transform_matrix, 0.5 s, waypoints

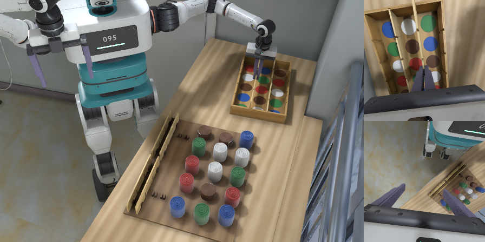R 361 -161 1247, 0 0 -100, 1 100 0, 128. L 130 645 864, -1 0 -100, -55 -84 1, 4. Base. Camera 1249 -84 1935, -65 21 -73, 31 95 0
right matrix: -1.000 0.015 0.003 0.361 0.015 1.000 0.001 -0.161 -0.003 0.001 -1.000 1.247; gripper: 0.128
left matrix: 0.835 -0.550 -0.006 0.130 -0.550 -0.835 -0.004 0.645 -0.002 0.007 -1.000 0.864; gripper: 0.004
base: 0.000 0.000 0.000

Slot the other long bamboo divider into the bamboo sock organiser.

right matrix: -1.000 0.015 0.003 0.361 0.015 1.000 0.000 -0.160 -0.003 0.001 -1.000 1.247
left matrix: 0.835 -0.550 -0.005 0.130 -0.550 -0.835 -0.004 0.645 -0.002 0.006 -1.000 0.857; gripper: 0.000
